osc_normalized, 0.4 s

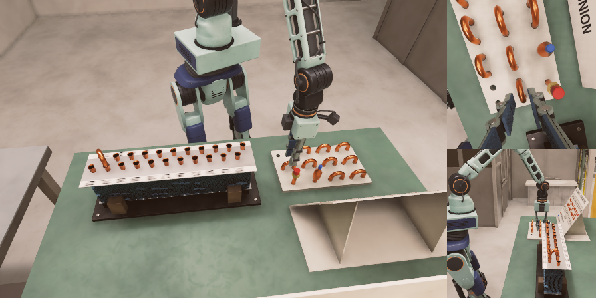R 515 20 78, -1 0 -100, 92 -38 -1, 27. Base. Camera 909 -430 713, -60 32 -73, 48 88 -1

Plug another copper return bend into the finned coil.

[-0.005, -0.002, -0.106, -0.001, -0.008, 0.000, 0.61, 0.000, 0.000, 0.000]
